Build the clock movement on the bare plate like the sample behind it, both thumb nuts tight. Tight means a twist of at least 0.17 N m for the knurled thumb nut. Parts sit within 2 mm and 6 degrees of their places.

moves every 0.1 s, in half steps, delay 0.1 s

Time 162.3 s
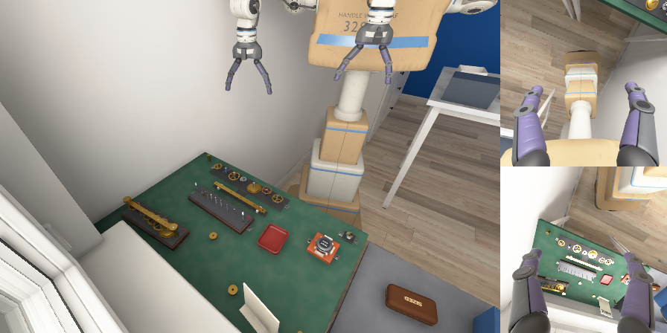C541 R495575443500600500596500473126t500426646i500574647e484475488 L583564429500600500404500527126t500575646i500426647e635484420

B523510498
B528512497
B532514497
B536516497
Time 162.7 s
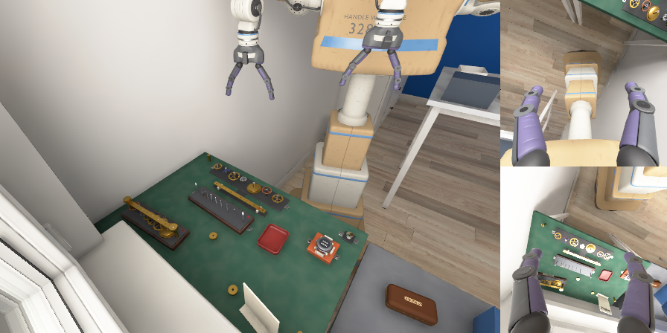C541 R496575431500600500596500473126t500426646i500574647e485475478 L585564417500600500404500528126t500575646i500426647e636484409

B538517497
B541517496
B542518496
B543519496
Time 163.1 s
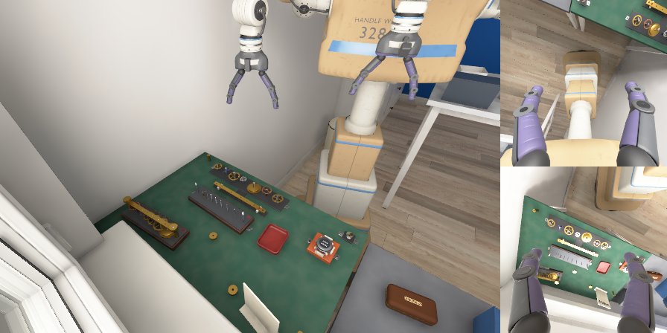C541 R498575414500600500596500472126t500426646i500574647e487475462 L586564399500600500404500529126t500575646i500426647e638484391

B542518497
B542518497
B538517496
B535515496
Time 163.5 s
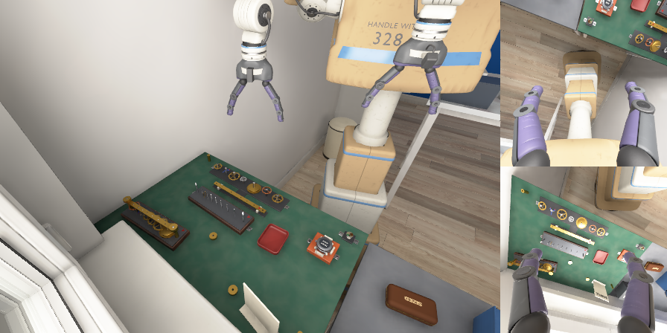C541 R500575397500600500596500471126t500426646i500574647e490475443 L588564382500600500404500530126t500575646i500426647e639484371

B532514497
B528512498
B523510498
B518508499
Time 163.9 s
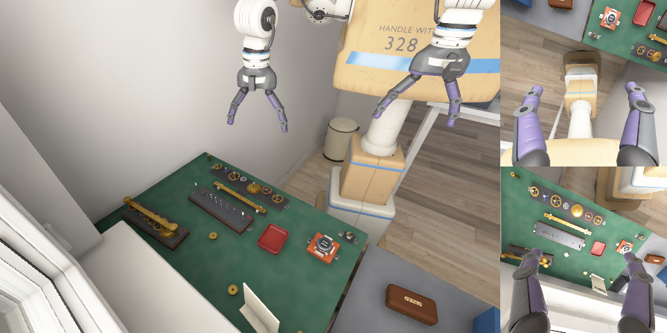C541 R501575382500600500595500470126t500426646i500574647e491475430 L589564366500600500405500531126t500575646i500426647e640484356

B512505499
B506502499
hold
hold
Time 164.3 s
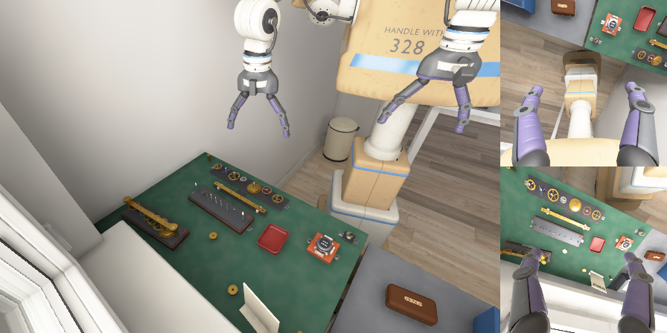C541 R501575377500600500595500469126t500426646i500574647e492475424 L589564361500600500405500531126t500575646i500426647e640484349

hold
hold
hold
hold
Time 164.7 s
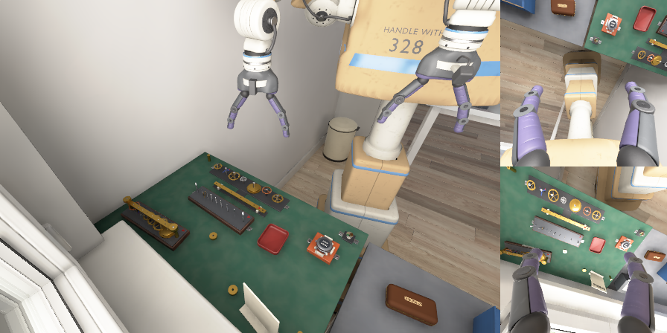C541 R501575378500600500595500469126t500426646i500574647e492475423 L589564361500600500405500531126t500575646i500426647e640484349

hold
hold
hold
hold
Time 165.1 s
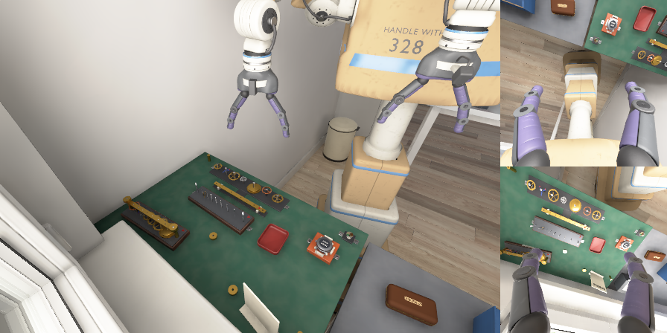C541 R501575378500600500595500469126t500426646i500574647e492475424 L589564361500600500405500531126t500575646i500426647e640484349

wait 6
Rt500501500i500499500
R498502506499504502500t500512500i500488500
R491508511497508501500
R478516519494516501500t500510499i500490499
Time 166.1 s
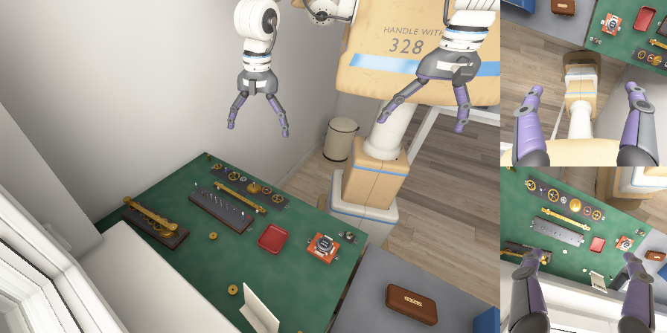C541 R501576378500600500595500468123t500430647i500570647e491476424 L589564361500600500405500531126t500575646i500426647e640484349

R464526530493524503500t500507499i500490499
R455536537492532505500t500506500i500489500
R447542542491538506500t500505500i500488500
R443544544491540506500t500506500i500488498 L504498500
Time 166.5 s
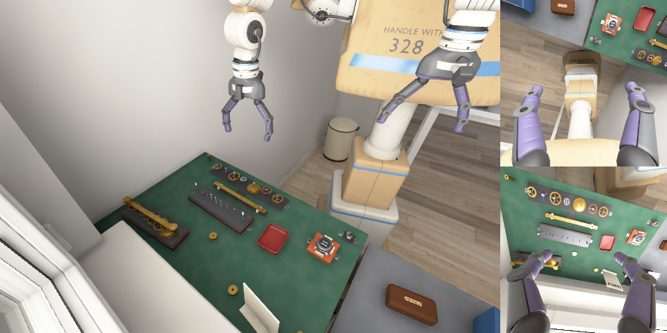C541 R494581382499600496590499456098t500441646i500556646e486482432 L589564361500600500405500531126t500575646i500426647e640484349

R445544545490540508500t500507500i500488493
R445544545492540509500t500508500i500487487
R445544545492540509500t500508499i500488487
R443544544492540512500t500508495i500496493
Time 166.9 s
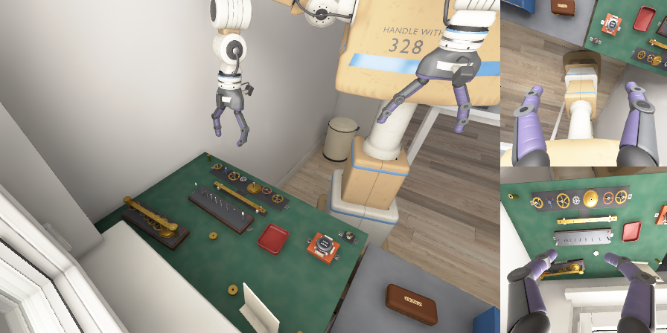C541 R480593392492599490570498428070t500451646i500538639e480493444 L589564361500600500405500531126t500575646i500426647e641484349

R443544544492540512500t500508492i500497496
R445544545494540510500t500509489
R446544544495538511500t500511491i500499499
R443544544496540514500t500509499i500491497
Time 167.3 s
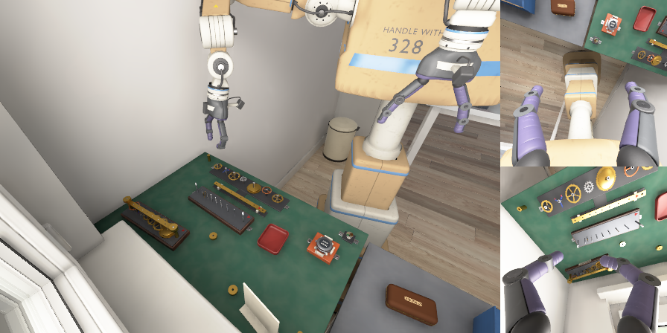C541 R468602400484598488549498413054t500461639i500531631e478505454 L589564361500600500405500531126t500575646i500426647e641484349

R443542544496540514500t500499500i500500499
R443542544497540512500t500499496i500502500
R443542544499540513500t500500496i500502500
R447540542499538513500t500504500i500493498
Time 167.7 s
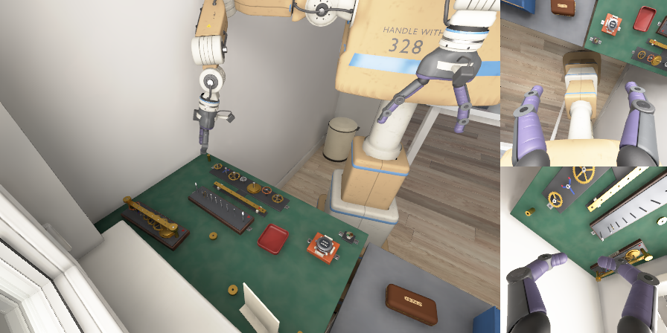C541 R453614410472596493517497402045t500467633i500529630e478512458 L589564361500600500405500531126t500575646i500426647e641484349

R455534537500534512500t500498502i500501501
R463528531499528509500t500500498
R472520525499520509500
R482512517500514507500
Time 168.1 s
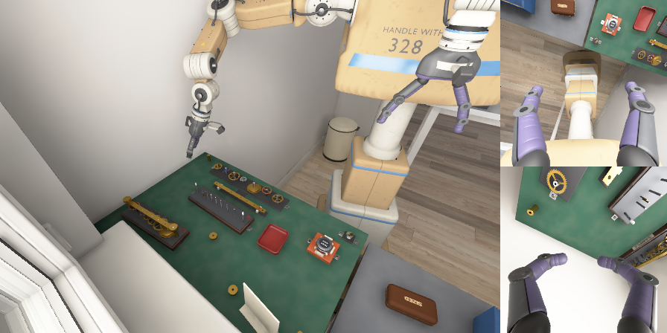C541 R442623417464593500492497400044t500468632i500528630e480526461 L589564361500600500405500531126t500575646i500426647e641484349

R491506511500508504500
R497500505501504503500
hold
R503496502500500500500
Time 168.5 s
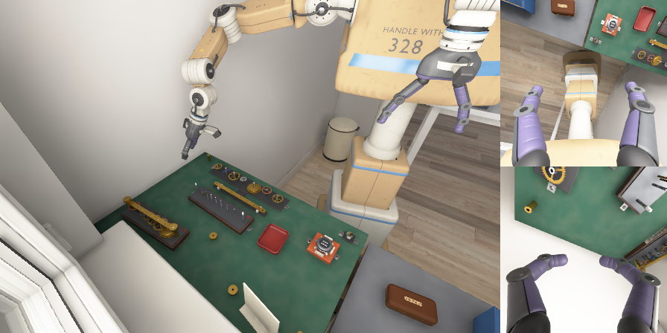C541 R439625420462592503485497401044t500469630i500530631e480530461 L589564361500600500405500531126t500575646i500426647e641484349

hold
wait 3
R503494502
R505490503
hold
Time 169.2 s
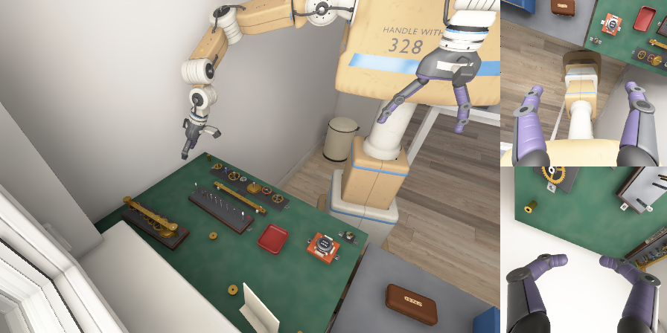C541 R439625420462592503485497401044t500469630i500530631e480530461 L589564361500600500405500531126t500575646i500426647e641484349

hold
hold
R503496502e506518506
Re515544517
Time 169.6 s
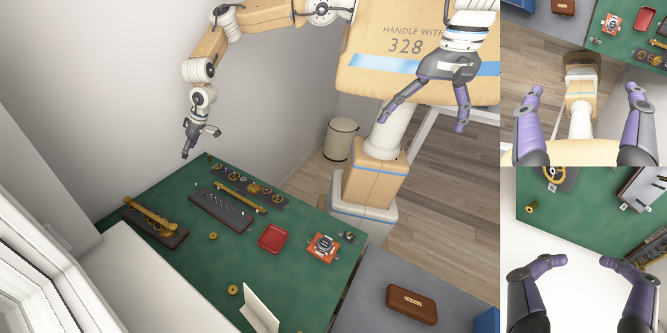C541 R439625420462592503485497401044t500469630i500530631e480529461 L589564361500600500405500531126t500575646i500426647e641484349

Re526568522
Re536586518
Re541590507
Re544590495
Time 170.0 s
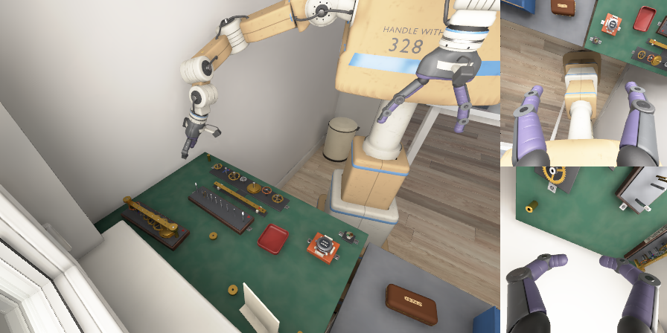C541 R439624420462592503485497401044t500469630i500530631e485541466 L589564361500600500405500531126t500575646i500426647e641484349

Re544584483
Re549584472
Re548576462
Re548568455
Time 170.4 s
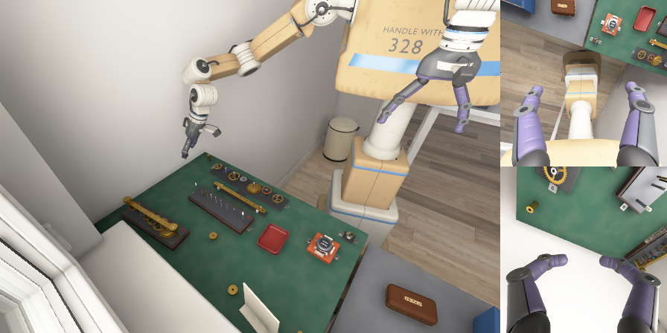C541 R439624420462592502485497401044t500469630i500530631e495560463 L589564361500600500405500531126t500575646i500426647e641484349

Re548560450
R504496500e548552450
Re547544456
Re542534468
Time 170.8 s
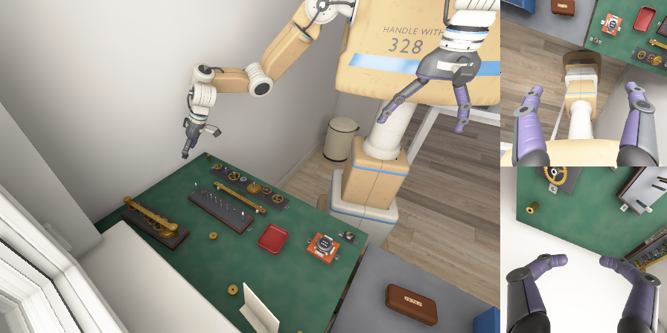C541 R439625420462593502485497401044t500469630i500530631e506573453 L589564361500600500405500531126t500575646i500426647e641484349

Re539526480
R503492499e536520488
Re530516493
hold
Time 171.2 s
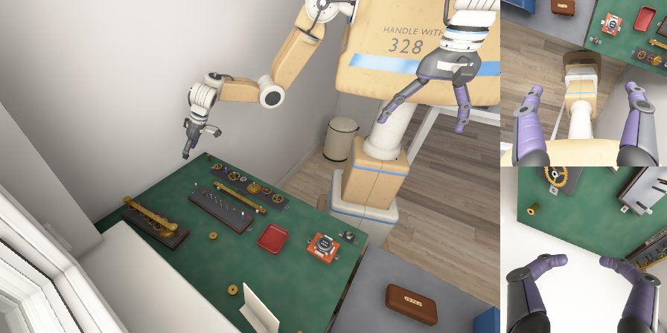C541 R439625420463593503485497401044t500469630i500530631e515580447 L589564361500600500405500531126t500575646i500426647e641484349

Re508502503
hold
hold
hold
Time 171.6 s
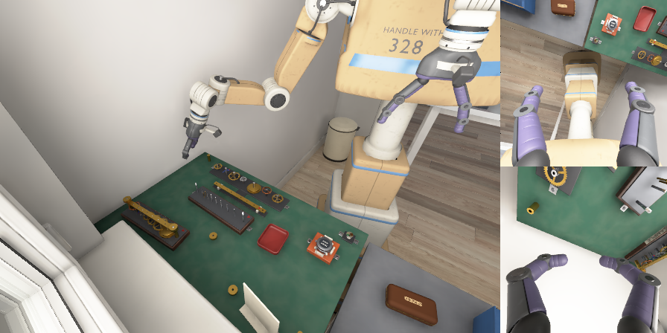C541 R439625420462592503485497401044t500469630i500530631e518582447 L589564361500600500405500531126t500575646i500426647e641484349

R502490501500500500500
R504482500
R512468496498504499500
R521460492499508497500
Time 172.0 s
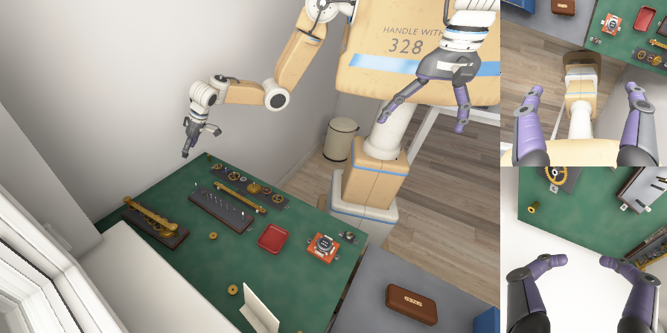C541 R439623420462592503485497401044t500469630i500530631e519582445 L589564361500600500405500531126t500575646i500426647e641484349

R542466486500512493500
R561476479498516489500
R576486475496518488500
R588494471493518486500
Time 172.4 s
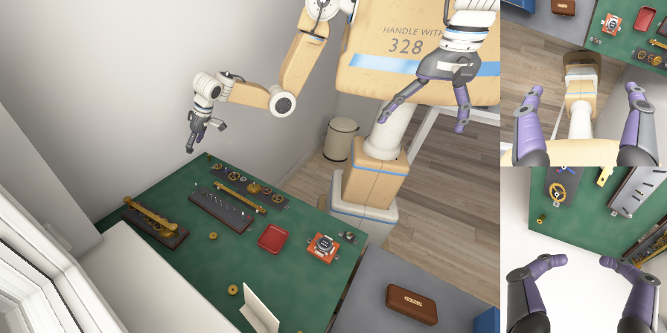C541 R446617418465594504478497402044t500469630i500530631e524584435 L589564361500600500405500531126t500575646i500426647e641484349

R593496469489518488500
R593498469485518490500
R595506470483518489500
R592516471486518489500
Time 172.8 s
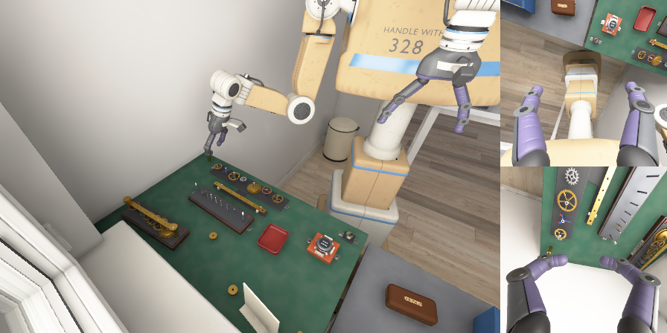C541 R467616410475597500463491407044t500469630i500530631e538586427 L589564361500600500405500531126t500575646i500426647e640484349

R592532468489520484500
R589546469495520478500
R578556474499520476500
R566562478502520478500
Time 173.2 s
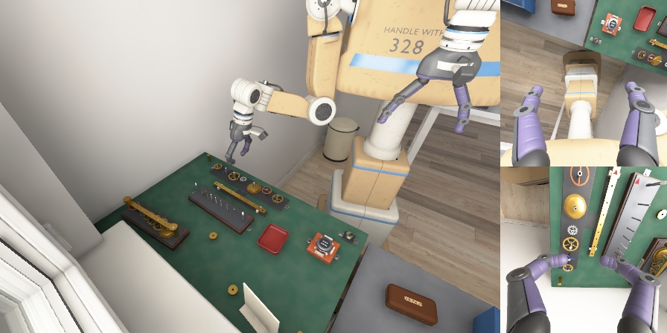C541 R487623404486599496449489415044t500469630i500530631e553587426 L589564361500600500405500531126t500575646i500426647e640484349

R549564484505514482500
R530564491503508488500
R514562497502504494500
R506560502
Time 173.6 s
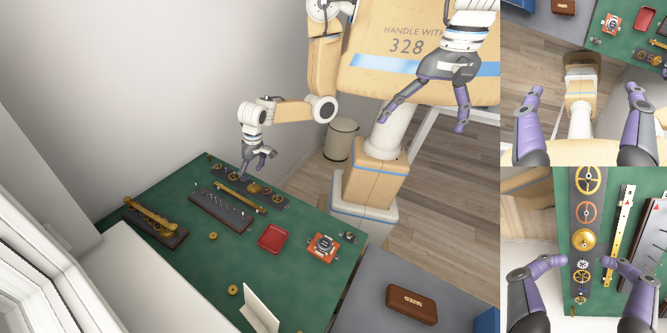C541 R497638400499600500439499421044t500469630i500530631e555588432 L589564361500600500405500531126t500575646i500426647e640484349

R503550502
R502538501
R502524501
R502514501
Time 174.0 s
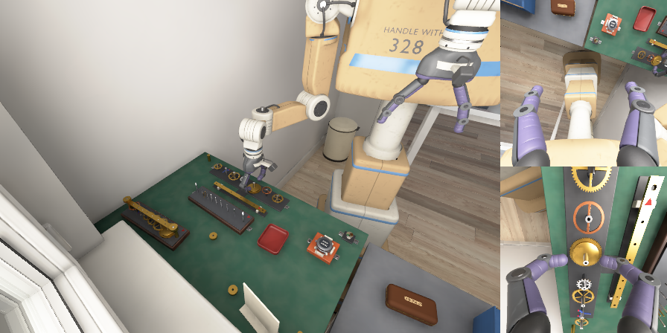C541 R498650400500600501439501421044t500469630i500530631e550589439 L589564361500600500405500531126t500575646i500426647e640484349

hold
hold
hold
hold
